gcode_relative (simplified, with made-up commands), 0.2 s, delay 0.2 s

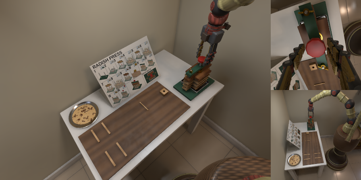R 700 0 236, 1 1 -100, -92 -40 -1, 57. Camera 47 335 801, 62 6 -78, -1 -100 -8

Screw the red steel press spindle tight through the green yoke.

G91 G1 X0.0 Y-0.5 Z0.1 A-0.2 B0.0 C17.7 S56.9
